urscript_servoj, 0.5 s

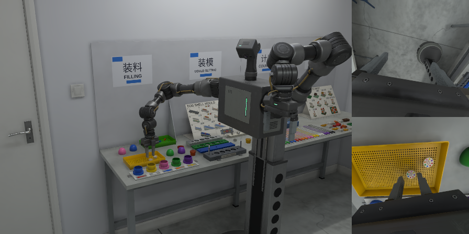R joints 78 61 -106 96 -65 -8 24, 452 -460 848, 0 0 -100, -98 -18 0, 35. L joints 0 138 4 108 -75 46 116, 357 523 1286, 0 0 -100, 0 -100 0, 110. Torso joints 803. Base. Camera 1178 1307 1660, -44 -85 -28, -89 46 0
servoj([1.3620, 1.0564, -1.8429, 1.6740, -1.1277, -0.1461, 0.4179]) # right
rq_move(174) # right
servoj([-0.0068, 2.4046, 0.0735, 1.8798, -1.3020, 0.8021, 2.0300]) # left
rq_move(0) # left
set_torso([0.803])
set_base([0.000, 0.000, 0.0000])

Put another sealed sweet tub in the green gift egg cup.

servoj([1.3075, 1.0365, -1.8483, 1.6354, -1.0736, -0.1636, 0.3956]) # right
servoj([-0.0059, 2.4043, 0.0731, 1.8803, -1.3022, 0.8019, 2.0299]) # left
